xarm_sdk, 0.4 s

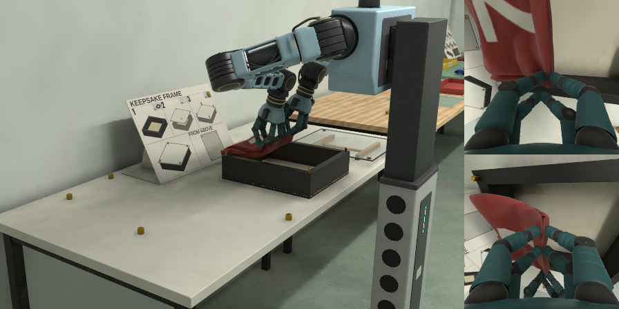R 348 -85 944, 28 23 -93, -96 5 -27, 1, tips 19 -7 129, 19 10 129, -19 8 132, -19 -7 132. L 357 63 939, 27 2 -96, -96 6 -27, 1, tips 18 17 129, 19 0 130, -19 -5 132, -19 4 132. Base. Camera -575 1591 1446, 54 -79 -30, -82 -57 0
right.set_servo_cartesian([348.1, -84.7, 943.8, -163.8, 13.4, -89.3])
right.set_gripper_position(5)
right.move_thumb(19.2, -7.2, 129.2)
right.move_index(18.6, 9.7, 129.1)
right.move_middle(-18.6, 8.2, 132.2)
right.move_ring(-18.6, -6.7, 132.2)
left.set_servo_cartesian([357.5, 62.8, 938.8, -164.3, 2.1, -93.1])
left.set_gripper_position(4)
left.move_thumb(17.6, 16.5, 129.1)
left.move_index(18.6, -0.2, 129.8)
left.move_middle(-18.6, -5.5, 131.8)
left.move_ring(-18.6, 3.5, 132.1)
base.move(0.0, 0.0, 0.0)

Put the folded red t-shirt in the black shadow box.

right.set_servo_cartesian([319.3, -84.5, 918.8, -163.7, 13.3, -89.2])
right.set_gripper_position(0)
right.move_thumb(18.2, 19.9, 110.9)
right.move_index(18.6, -28.4, 99.0)
right.move_middle(-18.6, -36.3, 93.5)
right.move_ring(-18.6, 36.3, 92.8)
left.set_servo_cartesian([328.4, 63.1, 913.5, -164.2, 2.0, -93.0])
left.set_gripper_position(0)
left.move_thumb(18.8, -11.1, 114.2)
left.move_index(18.6, 37.2, 94.3)
left.move_middle(-18.6, 37.4, 93.3)
left.move_ring(-18.6, -39.5, 91.6)
base.move(-0.1, 0.0, 0.0)
